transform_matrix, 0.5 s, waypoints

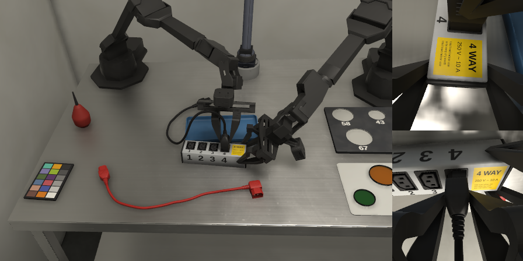R 450 -7 76, 53 2 -85, -4 100 0, 21. L 452 39 28, 4 -65 -76, -100 -5 0, 50. Camera 1181 110 762, -73 -19 -66, -20 98 -6
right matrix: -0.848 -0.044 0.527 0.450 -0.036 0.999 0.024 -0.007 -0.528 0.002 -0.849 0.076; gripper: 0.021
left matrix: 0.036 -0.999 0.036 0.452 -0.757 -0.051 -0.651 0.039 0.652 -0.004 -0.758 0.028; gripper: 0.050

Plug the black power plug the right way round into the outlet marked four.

right matrix: -0.886 -0.010 0.464 0.451 0.003 1.000 0.026 -0.008 -0.465 0.025 -0.885 0.070; gripper: 0.017
left matrix: 0.035 -0.999 0.036 0.452 -0.756 -0.050 -0.652 0.039 0.653 -0.004 -0.757 0.028; gripper: 0.045
